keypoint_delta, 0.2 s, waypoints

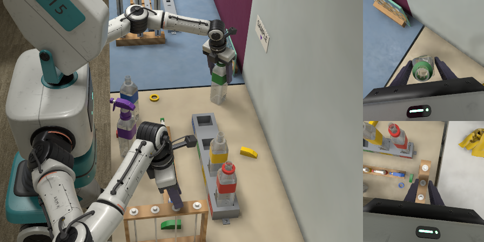R 7 974 727, 24 97 3, 13 0 -99, 32. L 188 1110 1464, 16 97 19, 77 0 -64, 76. Base. Camera 1241, 1 68 73, 100 -2 0

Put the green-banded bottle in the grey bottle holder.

R500500500 L500507500500500500500501500 B500500500
